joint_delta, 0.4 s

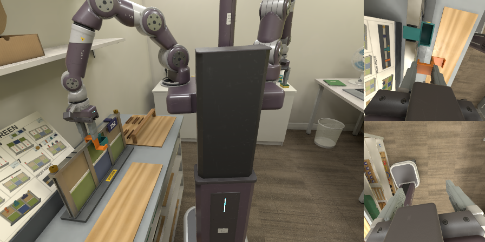R joints 35 13 26 121 0 21 -35, 295 -355 333, 0 0 -100, 0 -100 0, 94. L joints 117 32 23 98 1 27 -128, -116 534 286, 1 0 -100, -17 -99 -1, 34. Torso joints 916. Base. Camera -779 144 683, 88 3 -47, 0 -100 -5

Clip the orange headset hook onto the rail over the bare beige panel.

R500500500500499500502500 L553603442354490599459491 B500500500
